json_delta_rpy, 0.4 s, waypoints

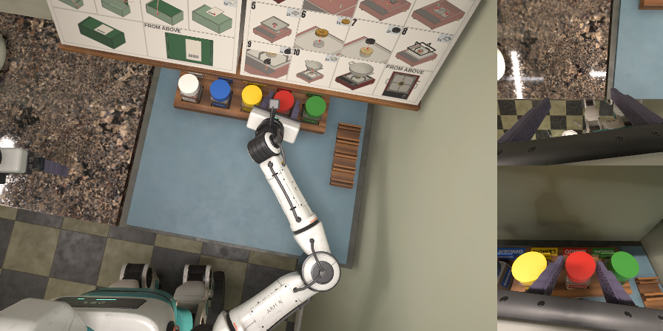R 677 -427 127, 68 -24 -70, -32 -95 1, 69. L 440 175 279, 0 0 -100, 0 -100 0, 128. Base. Camera 332 -328 1158, 15 0 -99, 2 -100 1

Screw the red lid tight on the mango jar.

{"right": {"position": {"x": 0.0, "y": 0.2, "z": 0.5}, "rotation": {"roll": 0.4, "pitch": 0.0, "yaw": 30.9}}, "left": {"position": {"x": 0.0, "y": 0.0, "z": -0.2}, "rotation": {"roll": 0.1, "pitch": 0.0, "yaw": 0.0}}}
